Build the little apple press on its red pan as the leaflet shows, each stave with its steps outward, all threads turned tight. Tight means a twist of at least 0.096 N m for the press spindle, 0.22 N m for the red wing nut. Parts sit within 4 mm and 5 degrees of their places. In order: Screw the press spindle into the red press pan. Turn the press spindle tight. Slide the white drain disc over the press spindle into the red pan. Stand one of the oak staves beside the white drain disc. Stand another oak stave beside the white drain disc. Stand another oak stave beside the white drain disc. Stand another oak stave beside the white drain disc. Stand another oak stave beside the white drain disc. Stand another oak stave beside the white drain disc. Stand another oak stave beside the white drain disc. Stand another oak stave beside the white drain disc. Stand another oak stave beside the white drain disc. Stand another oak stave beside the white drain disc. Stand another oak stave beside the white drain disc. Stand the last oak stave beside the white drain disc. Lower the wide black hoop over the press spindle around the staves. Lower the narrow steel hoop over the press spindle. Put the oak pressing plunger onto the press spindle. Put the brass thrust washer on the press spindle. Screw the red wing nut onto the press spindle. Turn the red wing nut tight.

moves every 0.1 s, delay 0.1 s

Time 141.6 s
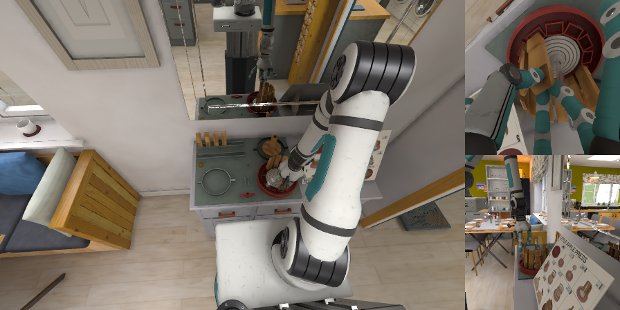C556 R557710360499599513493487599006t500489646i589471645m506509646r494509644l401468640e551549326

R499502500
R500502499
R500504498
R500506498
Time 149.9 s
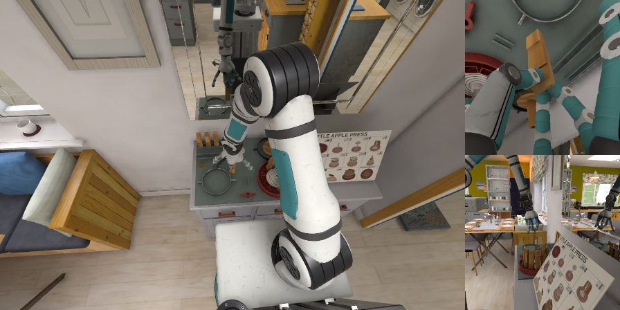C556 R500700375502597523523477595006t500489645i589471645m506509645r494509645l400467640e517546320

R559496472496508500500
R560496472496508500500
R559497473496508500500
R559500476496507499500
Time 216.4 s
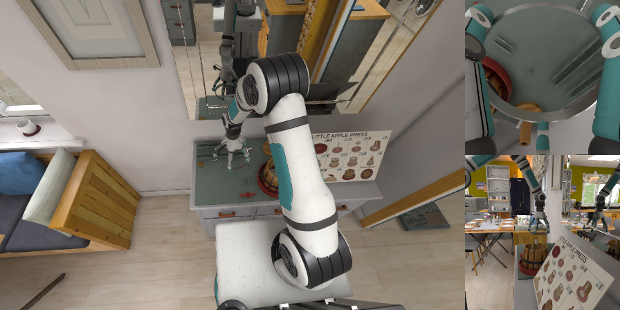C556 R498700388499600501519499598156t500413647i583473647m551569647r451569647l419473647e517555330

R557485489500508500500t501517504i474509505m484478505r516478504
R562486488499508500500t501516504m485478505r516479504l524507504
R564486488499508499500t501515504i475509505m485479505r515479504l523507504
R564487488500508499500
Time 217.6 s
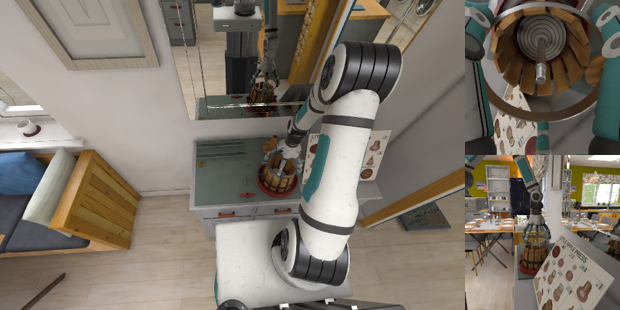C556 R556704378499600500543500590156t500413647i583473646m552569647r451569647l419473647e548552329

R500503499t502514504m487481505
Rt502514503i477508505r514481504
Rt502516504i473509505m485478505r516479504l523508504
Rt502517504i472510505m484477505r517478504l525508504
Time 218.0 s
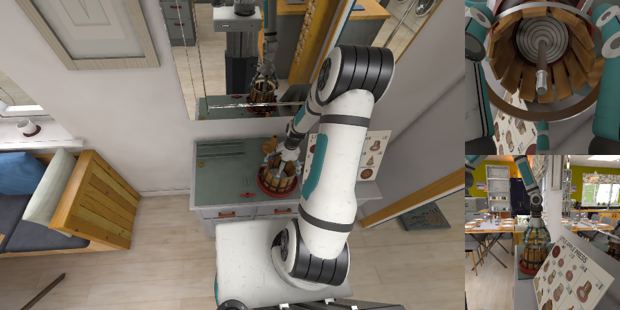C556 R556705378500600500543500590156t500413647i583473646m552569647r451569647l419473647e548553330

R501501499500501500500t502517504i473509505m485477505l524508504
R501502498t502516504i474509505m486479505r516479504l523508504
R501503498t502515504i475508505r515480504l522508504
R500505498t502515503l521507504
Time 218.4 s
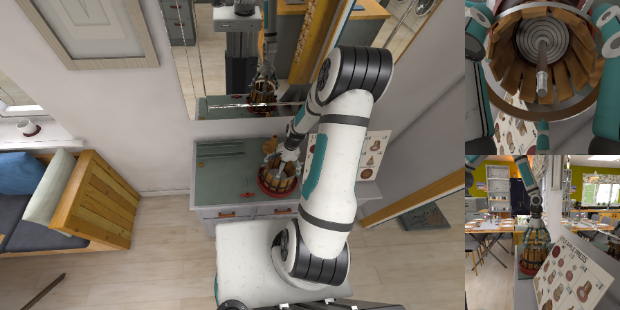C556 R556707378500600500544500590156t500413647i583473646m552569647r451569647l419473647e548554331

R500507499t502515503
R500508499t502515503i476508505r515481504
R501509499t503514504m487481505r514481504l520507504
R501510499t503513504i477508505r514482504l519507504
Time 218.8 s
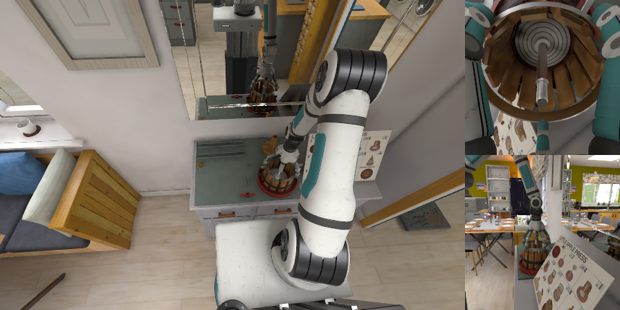C556 R556711378500600500544500590156t500413647i583473646m552569647r451569647l419473647e549556334

R500511499t503513504i478507505m488482505r513483504l518506504
R500510499501500500500t503513503m487481505
R500507499t503514503i476508505m486479505r514481504l519507504
R501504499t503517504i471509505m484477505r516479504l522508504
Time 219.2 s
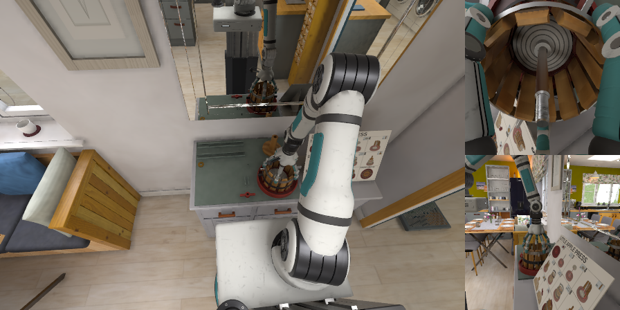C556 R556716378500600500544500590156t500413647i583473646m552569647r451569647l419473647e549560336

Rt503516504i474508505
Rt503515504i475508505m486480505r515480504l521508504
R500500499t503514504r515481504l520507504
Rt503514504i476508505m487481505r514481504l519507504
R500501498t502511503i482506505m490485505r511486504l514505504
R500500498t501504501i494502502m497495502r504495502l505502502
Rt500499500i501500500m500501500r500501500l499500500
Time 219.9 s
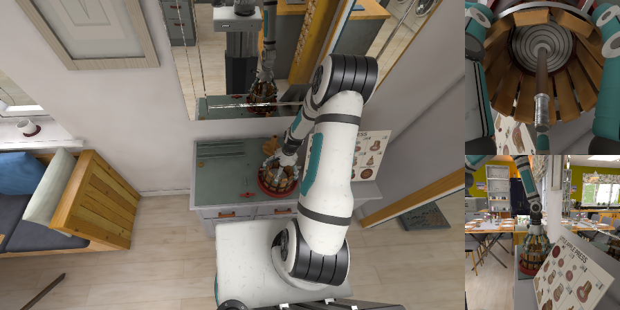C556 R556716378500600500544500590158t500412647i584473646m552570647r450570647l418472647e549560337

R500499499
R501498499m500500501r500500501
R501497499t500499500i500500501r500500501l499500500
R500494499t500497499i502499499m501501499r499502500l497499500
R500487499t500494497i506498498m504505497r495506497l493498498
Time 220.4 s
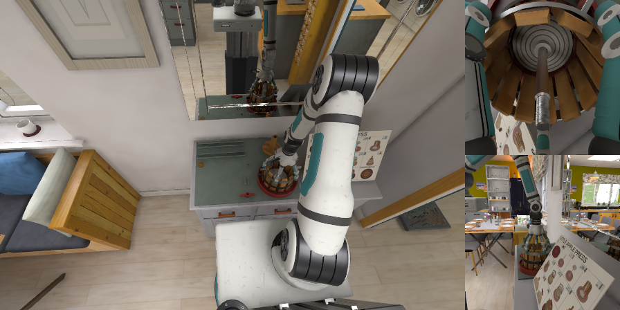C556 R556715378500600501544500590158t500410647i586472646m553572647r449572647l416472646e549559336

R501479499i506498497m504507496r495506496l493498497
R501475499t500496498m503505497
R500475499
R500484500
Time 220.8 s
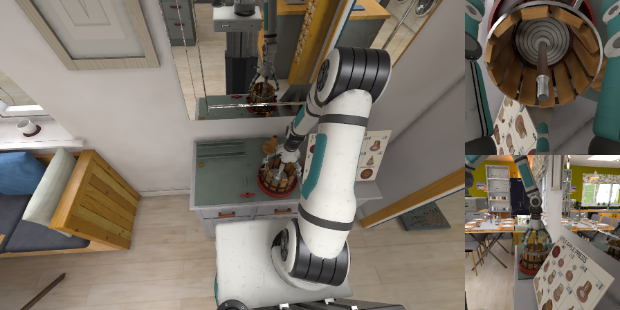C556 R556705378500600501544499590158t500404644i591470643m557577643r444577643l409470644e548553330

hold
R501499499
hold
R501497499t500507503i497501502m498498501r500499501l502501501
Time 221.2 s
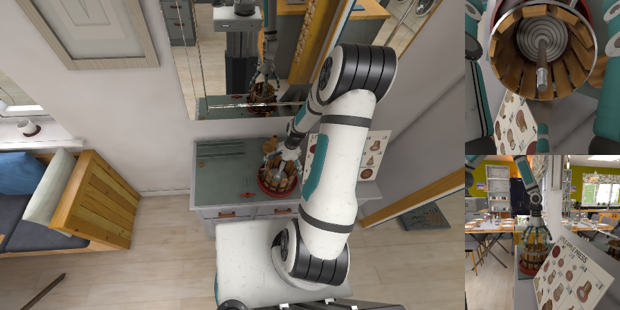C556 R556704378500600501544500590158t500404644i592470643m557578643r444578643l409470643e548552329

R500487499t500511503i493502503m496496503r502496502l505502503
R500477501t500513502i491503503m494493503r504494503l509503503
R500477507i489503502m494492503r506492503l510504503
R500484516t500502500i490503501m494492501r505493502l510504501
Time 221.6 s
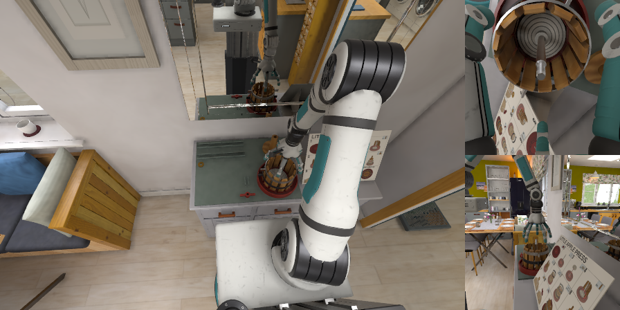C556 R556697379500600501544499590157t500417647i582473647m551571646r448572646l417473647e547548325

R500494530i490503500m494492500r506492501l509503500
R500503542t500499500i490503500m494492500r506492500l510503500
R500511552t500503500i490503500m494492500r506491500l510503500
R499515557500500500500t500507500i490503500m494492500r506492500l510503500
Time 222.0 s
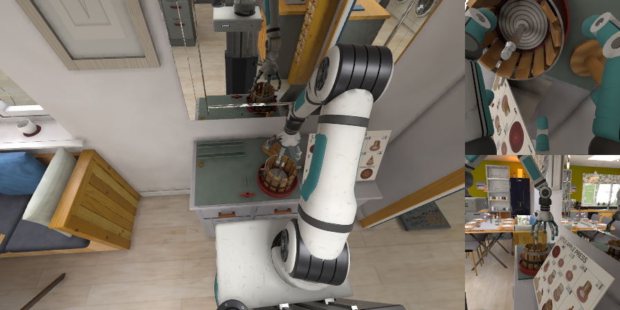C556 R556697397500600500544500590139t500418647i569477647m544561647r455562647l430477647e547556333

R499517558t500509500i490504500m494491500r506491500l510503500
R500517557t500510500i489504500m494491500r507491500l510503500
R500518552t500510500i489504500m493491500r507491500l511504500
R499520544t500510500i489504500m493491500r507491500l511504500
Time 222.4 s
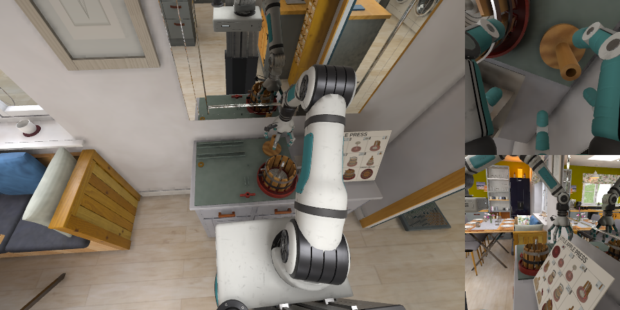C556 R555706422500600499544501590114t500430647i557482647m536550647r463551647l442481647e546575346

R500521527t500509500i489503500m493490500r506491500l511504500
R501519512t500509500i489503500m493490500r506491500l511503500
R501510503t500509500i489503500m493490500r507491500l511503500
R500502499t500509500i489504500m493490500r507490500l511503500
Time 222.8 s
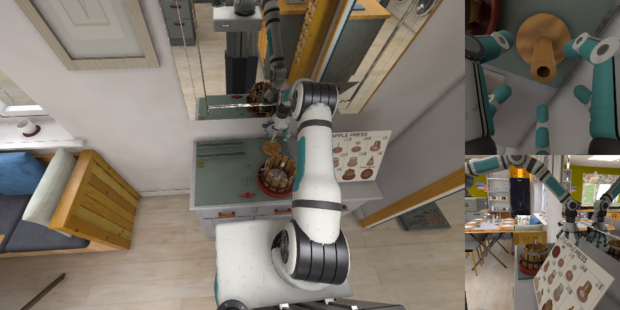C556 R555713430500600500544500590088t500442647i544485647m528539647r471540647l455485647e546586351

Rt500510500i495502500m493491500r507490500l511504500
Rt500510500i495502500m497496500r503495500l505502500
Rt500511500i496501500m497496500r503496500l504502500
Rt500511500m499498500r503497500
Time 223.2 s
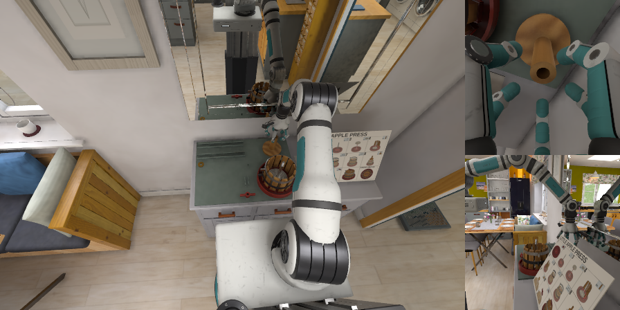C556 R555713430500600500544500590066t500455647i536488647m522531647r477532647l464488647e546586351

Rt500502499i497501499m498497499r502497499l504501499
Rt500509497i485505495m491487495r509487495l516505495
R500504499t500503500i497501500m498497500r502497500l504501500
R500512499t500506501i497501501m498498501r502497501l503501501
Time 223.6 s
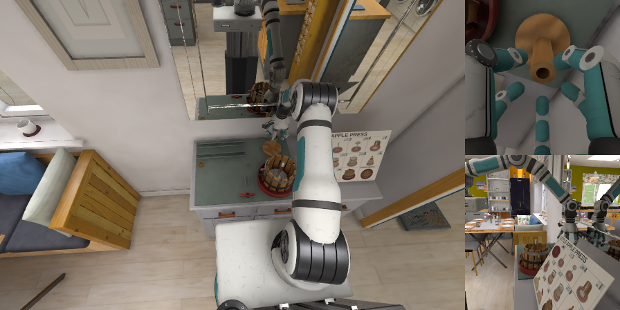C556 R555714430500600500544500590046t500464645i527491645m516523644r483524645l474492645e546587351

R500516499t500506501i498501502m499498502r502498502l501500502
R500515499t500510501i492503501m496494501r505494501l503501501
R500510499t500511500i496502500m498496500r503496500l505502500
R501506499t500505500i495502500m497496500r503495500l505502500
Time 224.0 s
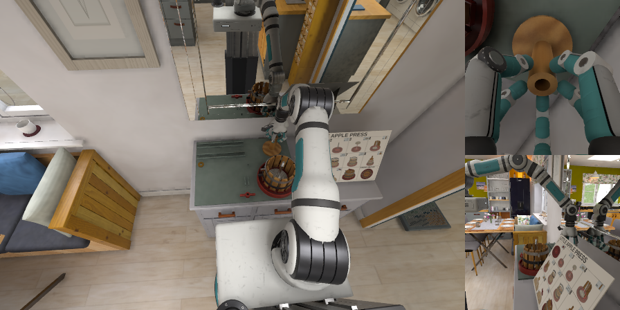C556 R555721430500600500544500590036t500473647i524492647m515520647r485521647l475492647e546592352

Rt500505500r502497500l504501500
Rt500505497i492502496m495494496r505493496l508502496
Rt500511494i484505491m490487491r509488491l516505491
Rt500512493i482505489m489485490r510486490l518506489
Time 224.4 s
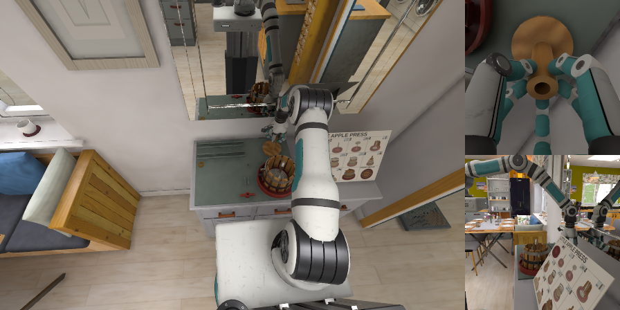C556 R555721430500600500544500590029t500477646i522493646m514518646r487517646l478493646e546592353

Ri483505491r510487492l517506491
Rt500513493i480506488m488484489r512485489l520507488
R500492498t500515492i478506487m486482487r513483488l522508487
R500482498i477506486
R500468499t500516492i476506486m485481486r513482487l523508486
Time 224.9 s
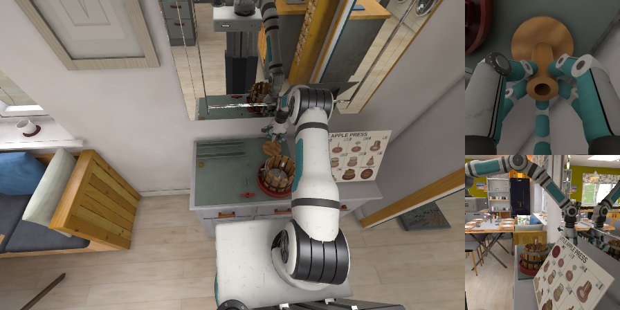C556 R555720430500600500544500590028t500478645i521494646m514518645r487517645l478493646e546589352

R500455499t500516491i475507485m485480486r514481486l524508485
R500449495
R501450490
R501454484m485481486
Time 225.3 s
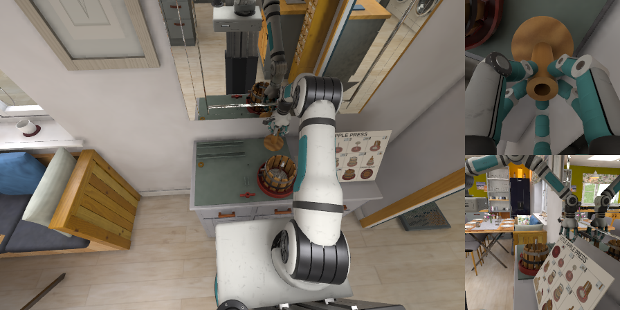C556 R555701429500600501544499590028t500478645i521494646m513518645r487517645l478493646e546574346

R501458478i476506486
R501464469
R501470462
R501472454
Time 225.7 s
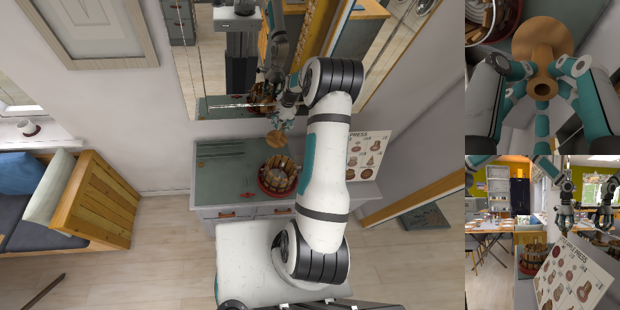C556 R555684418500600501544499590028t500478645i521494646m513518645r487517645l478493646e545557334

R501471447
R501471443
R501472441
R502478446
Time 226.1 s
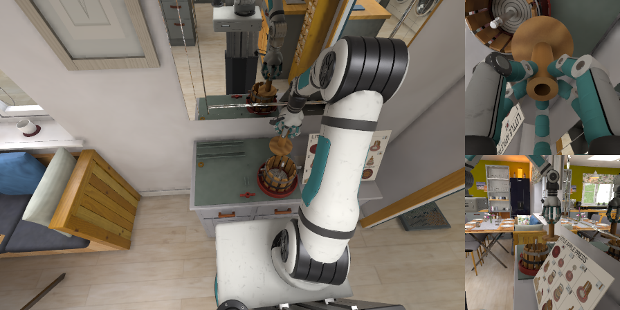C556 R555672395500600501544499590028t500478645i521494646m513518645r487517645l478493646e544540315

R502486455
R501498470
R500511486i476505486r515482487l524509485
R501513496
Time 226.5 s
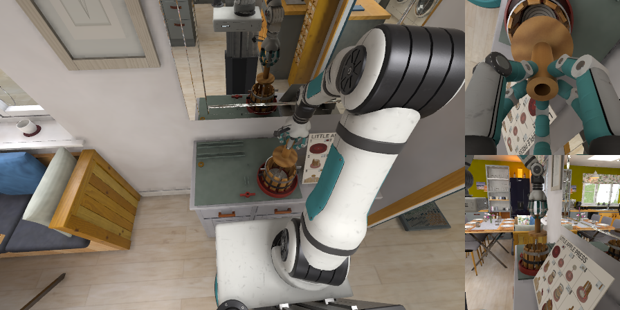C556 R556668379500600501544499590028t500478645i521494646m513518645r487517645l478493646e544535307

hold
hold
hold
hold
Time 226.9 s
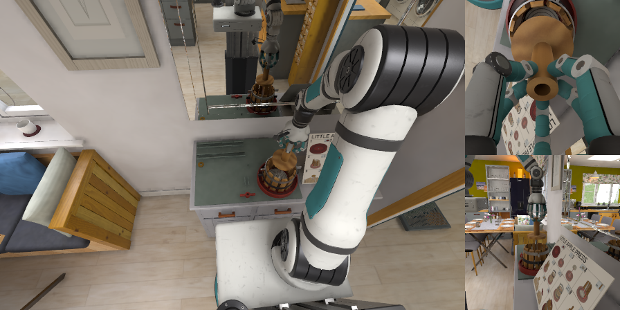C556 R556671378500600500544500590028t500478645i521494646m513518645r487517645l478493646e544535307

hold
R500502500
R500504501
R500507501501500499500
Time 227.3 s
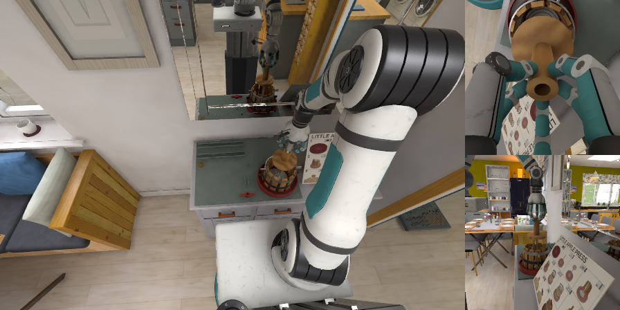C556 R556672378500600500544500590028t500478645i521494646m513518645r487517645l478493646e544536308

R501509500
R500513498
R501516498
R500523497t500516491i475507485m484479485r514480485l524507485
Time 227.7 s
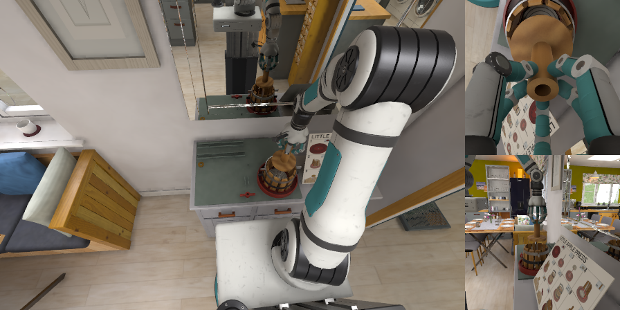C556 R556675380501600502544498590028t500479645i521494645m514518645r488518645l479494645e544537311

R500529495t500517491i473507483m483477483r515478483l526507484
R501527496t500517491i472506482m480477482r516476482l525510484
R501521495t500517490i471505481m478477480r518474480l524513484
hold
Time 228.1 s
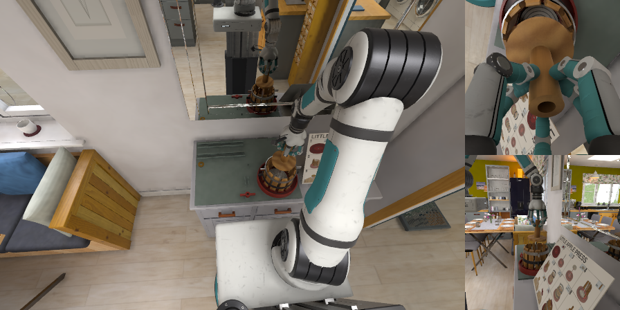C556 R556681380501600502544498590028t500482643i521499643m518515645r486520646l484489643e545540315

hold
R500514494t500516491i471504482r520472479l523515484
Rm477477479l524515483
R500512494t500516490r520472478
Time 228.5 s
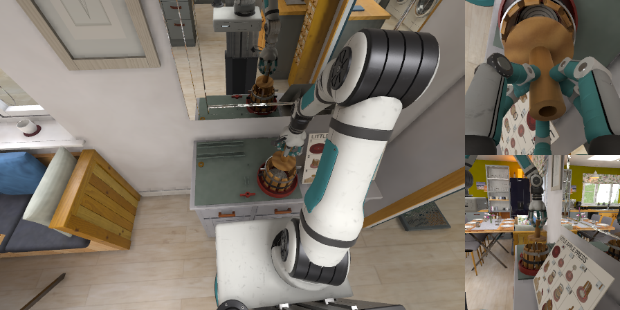C556 R556681381501600503544497590028t500482643i520499643m518516645r486520646l484489643e545540315

R501502494
R501489495
R501477497
R500470498
